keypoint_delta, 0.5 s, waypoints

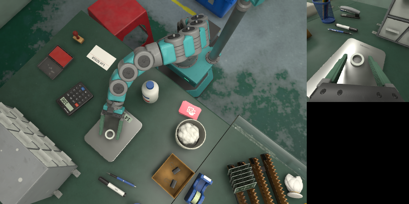R -190 1024 110, -22 59 -78, -96 0 27, 66. Camera 1060, 0 97 24, 100 0 0

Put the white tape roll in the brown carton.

R500499500456501513546501488
